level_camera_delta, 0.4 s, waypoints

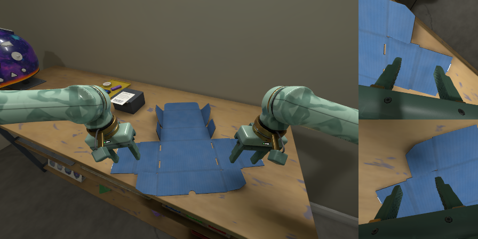R 198 382 265, -15 99 4, -99 -14 -4, 60. L -164 381 272, 16 99 5, -99 16 -4, 60. Base. Head 0 40. Camera 452, 0 64 76, 100 0 0

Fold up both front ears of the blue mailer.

R487511484499499501500 L551503461499498495500 B500500500 E499500
